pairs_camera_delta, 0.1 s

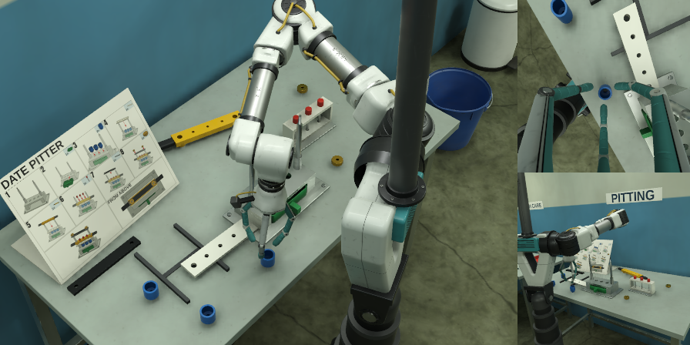R 11 173 1764, -8 73 68, 15 -67 73, 49, tips 0 -30 199, 27 15 199, -27 15 199. Base. Camera 1503, 0 -68 -74

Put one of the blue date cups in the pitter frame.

position x=+12 y=+13 z=+21 rotation rx=+0.1 ry=+0.0 rz=-0.3 grip=-1 thumb thumb_x=+0 thumb_y=+0 thumb_z=+0 index index_x=+0 index_y=+0 index_z=+0 middle middle_x=+0 middle_y=+0 middle_z=+0 | base forward=+0 left=+0 turn_left=+0.0
